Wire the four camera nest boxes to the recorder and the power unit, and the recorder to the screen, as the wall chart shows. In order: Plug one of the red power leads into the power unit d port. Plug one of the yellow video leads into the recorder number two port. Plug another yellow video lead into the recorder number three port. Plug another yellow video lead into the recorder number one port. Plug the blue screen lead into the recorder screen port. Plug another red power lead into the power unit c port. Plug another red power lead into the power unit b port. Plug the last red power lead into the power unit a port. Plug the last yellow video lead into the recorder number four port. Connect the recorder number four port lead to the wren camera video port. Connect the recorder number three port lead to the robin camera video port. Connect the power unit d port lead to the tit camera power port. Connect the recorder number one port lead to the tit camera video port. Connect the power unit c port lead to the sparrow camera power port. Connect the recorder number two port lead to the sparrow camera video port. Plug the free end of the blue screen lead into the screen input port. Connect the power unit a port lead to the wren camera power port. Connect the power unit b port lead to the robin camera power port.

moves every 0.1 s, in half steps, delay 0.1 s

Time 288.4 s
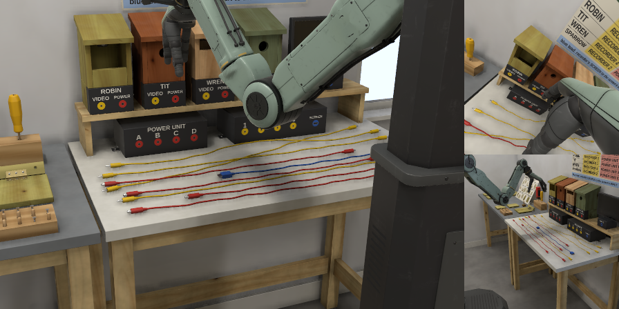C522 R467583612500600500477500597115t519487648i527625649m505626650r484626645e523586540

hold
Rm500498500
Ri497500500m500477498r500488501
Ri495500500m501448482r500451492
Ri493500499m502436455r502430465
Rm502454450r503441438
Rm502481465r503473445
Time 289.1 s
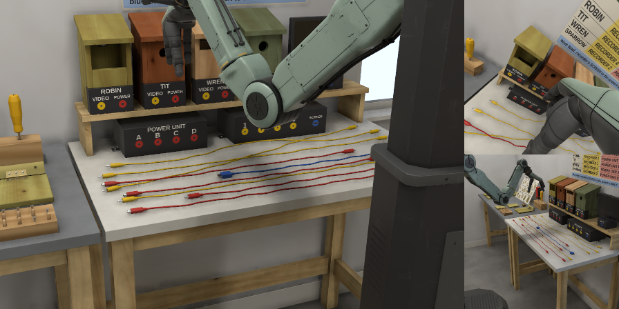C522 R467583612500600500477500597083t519487647i520622650m507557608r486553610e523586540

Rr501495471
Rm500499493r500500491
Ri500501500m500500494r500500498
R508502513500502500500t500503501i500497500m500500496
R516506532500504502500t500507501i500493500
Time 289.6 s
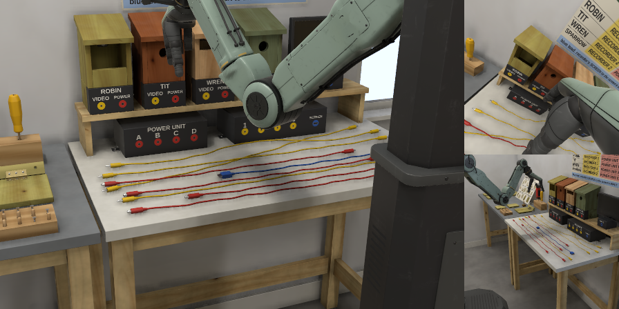C522 R467583612500600500477500597080t520487648i520621650m508553590r486548580e523586540

R529514557498508502500t500510501i500491500
R541520580498510502500t500511500i500491500
R550522589500512504500t500510500i500490500
R556526586501516506500t500510500i500490498
R567528575501522506500t500510500i500489492
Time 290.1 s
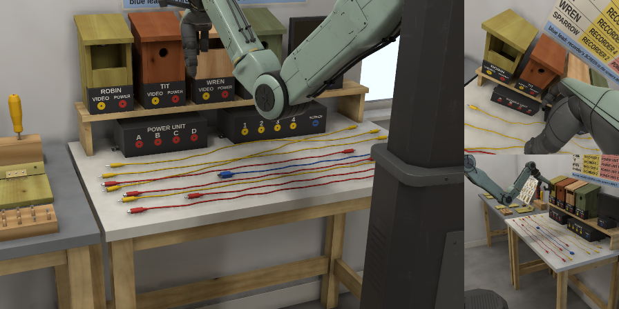C522 R477588631498600499486501599057t520502649i520605650m508553590r486548580e528584548

R579528559501528508500t500510495i501490486
R589528540503532510500t501511488i502491483
R593528520503534510500t501510484i502492489
R591526504503536510500t501507486i501491495
R590526494503536508500t501507491i501490499
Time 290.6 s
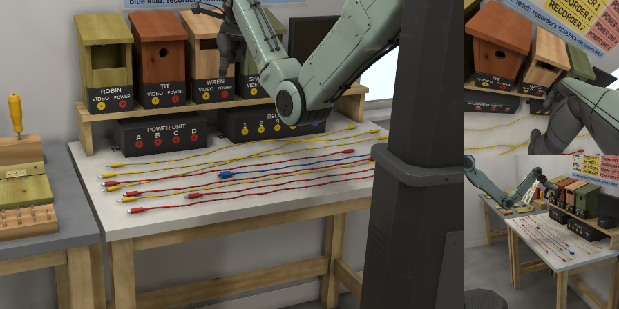C522 R500596643489599501515500599031t521520635i522588631m508553590r486548580e539588550

R587524484503536508500t501508496i501495500
R584522476503536508500t501510498i501495500
R583520470503536508500
R584520462503536508500t500503500i500498500
R582520457503534508500t500501500
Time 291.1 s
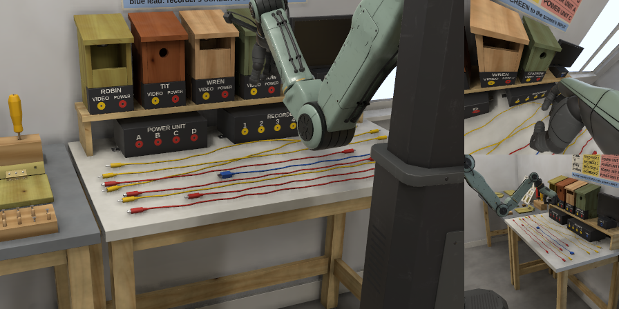C522 R526603636481598511551500586014t522532629i523579631m508553590r486548580e552600539

R579518451505534506500t500501500
R581518447505536506500t500500499i500498499
R578516441505536506500t500504498i501494498m500500497r500501497
R577516437507536505500t500501500i499500500m500499500r500501500
R577516433507536505500i500502501m500500501r500500501
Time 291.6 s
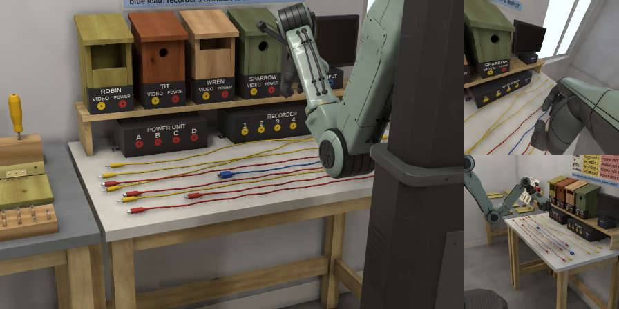C522 R548607621480595524577500564010t522535628i524575630m508552588r486549578e562609522

R577516431506536503500
R577514431506536503500i500501500
R576516429506536503500
R576516429506536503500
R565514438506532501500
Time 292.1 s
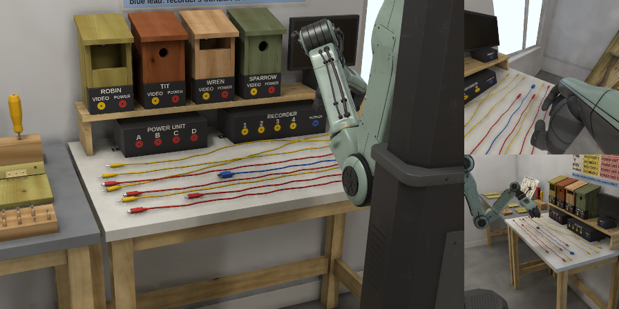C522 R567611604485592536593500538012t522534628i523579630m508553590r486548580e568613506

R549512454504524500500
R529508473502514500500
hold
hold
R500500500
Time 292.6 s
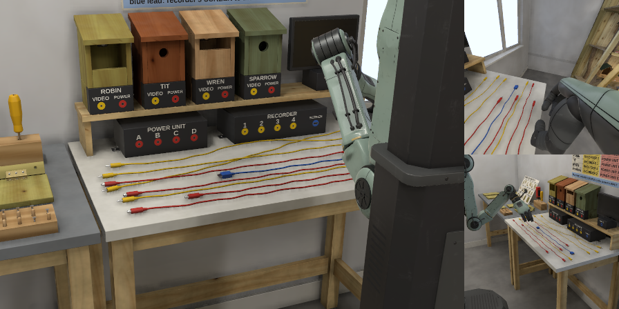C522 R577612595490591541597500523012t522534628i523579630m508553590r486548580e572614495

hold
B501500501
B508500507
B521500518
B533501530
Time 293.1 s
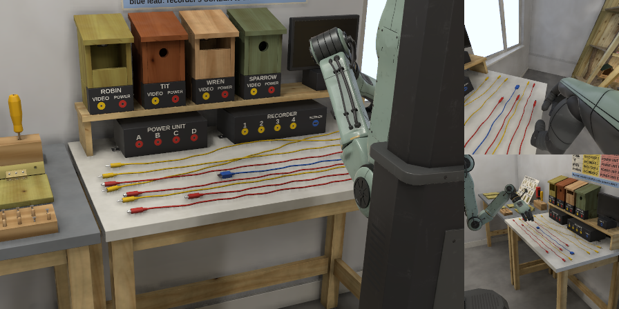C522 R573612598489591541597500526012t522534628i523579630m508553590r486548580e571614499

R495506509 B543502539
B549502543
B550502543
R500498498 B548502542
B542501537
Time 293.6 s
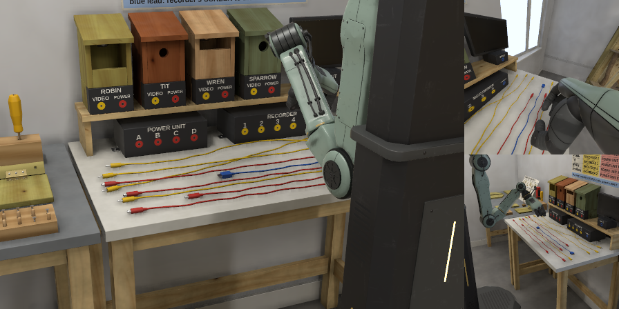C522 R544613622483591538591500541012t522534628i523579630m508553590r486548580e558614522

B532501528
B520500518
B509500505
R506496495 B511500495
B524500486
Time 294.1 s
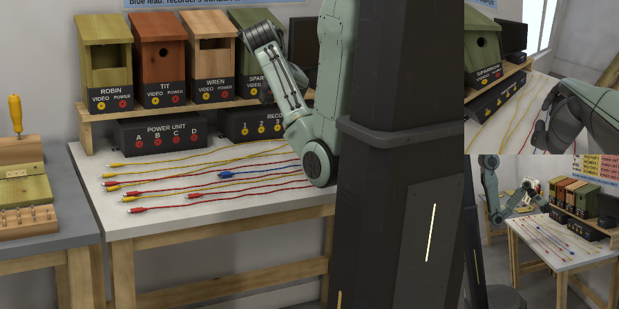C522 R534612630481591538589500546012t522534628i523579630m508553590r486548580e552614532

B537499479
B543499476
R497504506500502500500 B544499478
R504498496 B537500481
R503496492 B525500486
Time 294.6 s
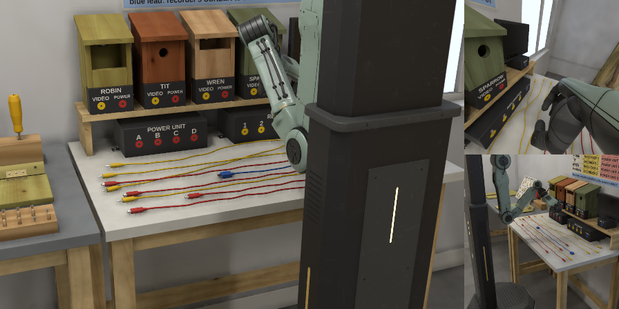C522 R534613653484591539593500538012t522534628i523579630m508553590r486548580e545614552

B511500493
hold
hold
hold
hold
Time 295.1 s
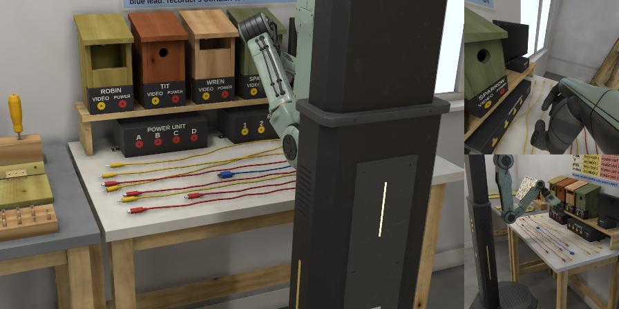C522 R535612654485590540593500536012t522534628i523579630m508553590r486548580e544614555

hold
R500502502500508500500
R506504503502516500500
R523520522502518500500
R540538538502520500500
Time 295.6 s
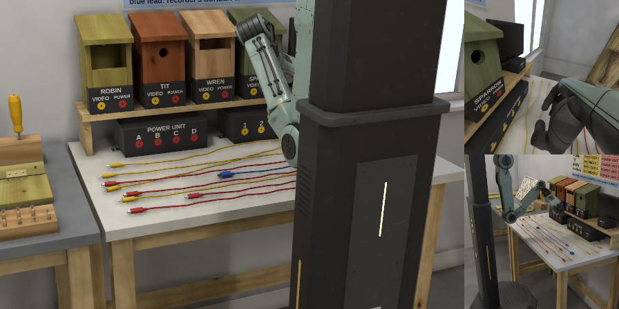C522 R537615657488590542596500528012t522534628i523579630m508553590r486548580e544614556

R554546534502524502500
R563546519502530502500
R559538503504534500500
R552532494504536498500
R547530489502534498500
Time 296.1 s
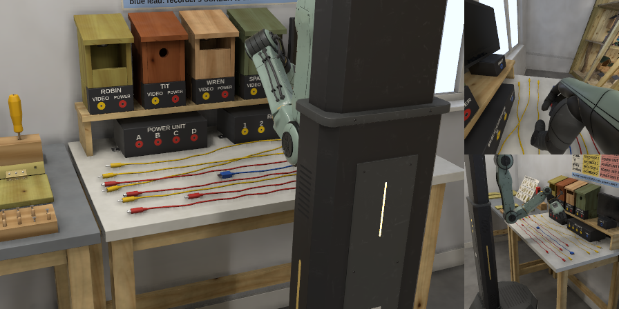C522 R552626661500589546600500499012t522534628i523579630m508553590r486548580e544614557

R547528485502534500500
R546526481504536500500
R548524476504536498500
R547522471502536498500
R545522469502534498500
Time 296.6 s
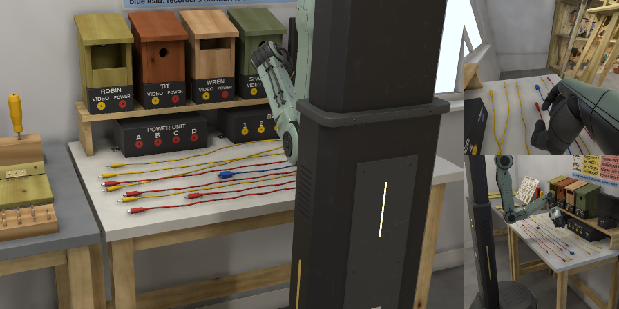C522 R566633655516588546594500466012t522534628i523579630m508553590r486548580e545614557

R545526469502534498500
R543532473502534498500
R542542481502536498500
R539550490502534498500
R530552499500528498500
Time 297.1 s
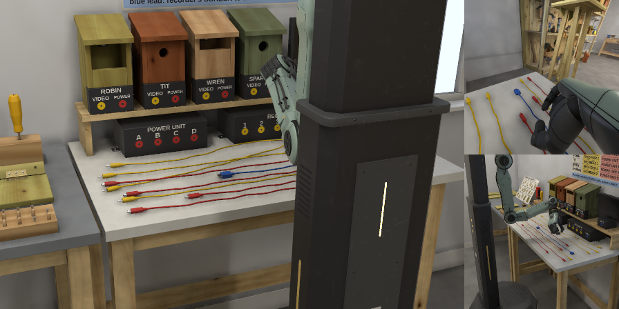C522 R579643649532586540578500437012t522534628i523579630m508553590r486548580e545614559

R519546506500520500500
R511530505500512500500
R506514501500506500500
R500504502
hold
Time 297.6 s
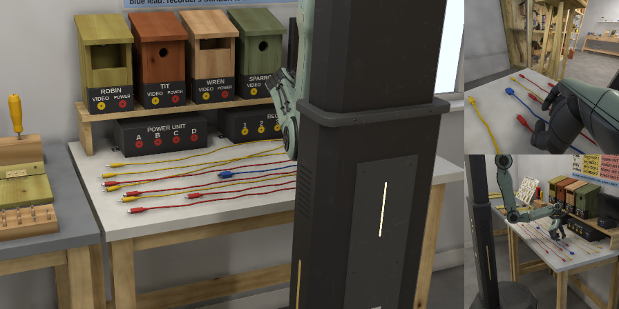C522 R582651649536586536571500429012t522534628i523579630m508553590r486548580e545614563

R500500500500500500500
hold
R500500500
hold
R500500502500502500500
R508506513500506500500
R515512526500510500500
R522520538500516500500
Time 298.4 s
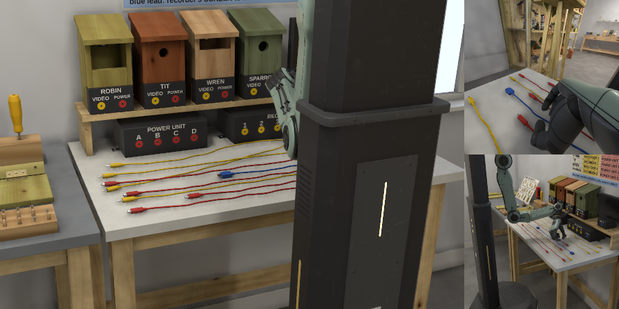C522 R583652651538586535568500427012t522534628i523579630m508553590r486548580e545613567

R525526541500518500500
R518528530500514500500
R510524517500508500500
R505522506
R500520500
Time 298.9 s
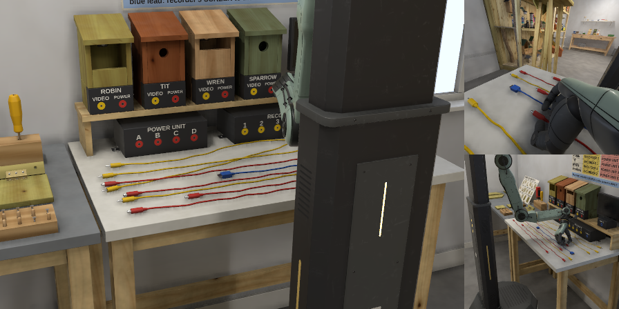C522 R588659659542586530559499419012t522534628i523579630m508553590r486548580e545610579

R500514500
R500512500
Rr501500500
Rt499500501
hold
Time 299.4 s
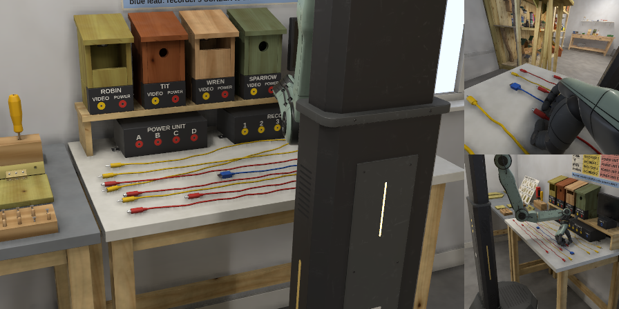C522 R588660659541586530559499419012t523534628i523579630m508553590r486548580e545610579

hold
R498508498t499503501i500497501
R498506498t499504500i500495500
R498506498t499504500
Ri501495500
Rt500502500i501495500
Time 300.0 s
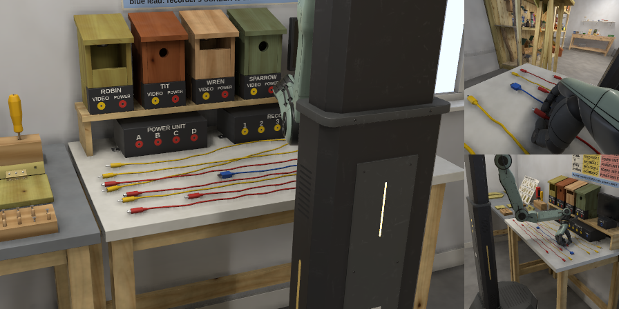C522 R588660659541586530559499420006t523538628i524574631m508553590r487548580e545610579

Ri501495500
Rt499502500i500495500
Rt499503500i500495500
Rt500499500i500499499
R498506498t500503499i501496498m500500499r500500499
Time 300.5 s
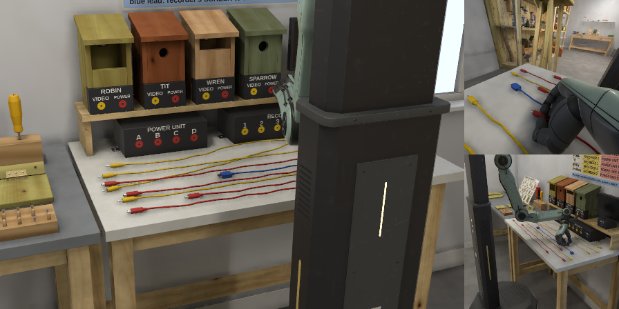C522 R588660659541586530559499420001t522540629i524568631m508553590r487548580e545610579

Rt501507497i502492496m500499496r500500496
Rt501510496i502490495
Rm500500496r500500496
R498504500t501509496i501491495m500500496r500500496
R498498500m500500496
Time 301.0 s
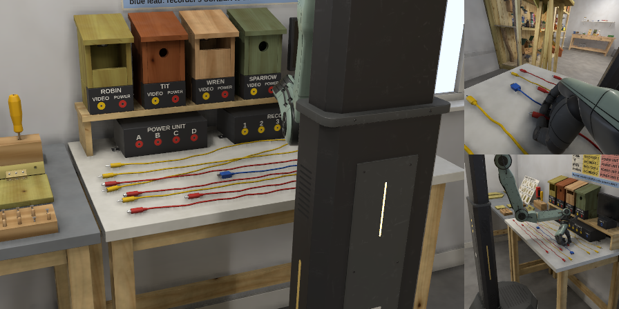C522 R588660659541586530559499420000t522541628i525566630m508552585r486549576e545610579

R498490500m500500496r500500497
R494476499502496500500m500500496r500501497
R491462493502490500500t501508497i501492496m500500496r500501497
R487452487502482498500t501505499i501495498m500500496r500501497
R484452484500478498500t501504499m500501497r500501497
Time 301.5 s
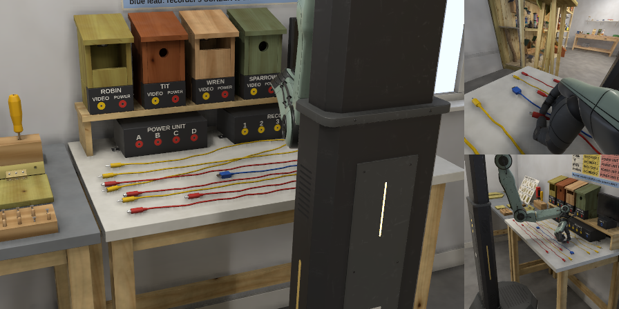C522 R586652658539586534566500425000t522542628i525566631m508552578r486550571e545612574

R484462486500480500500t501505498i501494497r500501497
R489476489500486500500t501506497i501493496m500502499r500501498
R493488495500492500500t501508497r500501499
R496494498500496500500t501506497
Rt501504499i501496498
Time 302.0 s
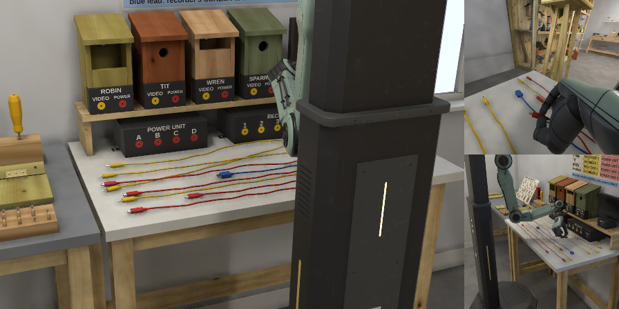C522 R583645655534586538574500433000t522542628i525566631m508554576r486551568e545613567

hold
hold
R496484500500492500500i501495497
R490470499500482500500
R474462499500474500500
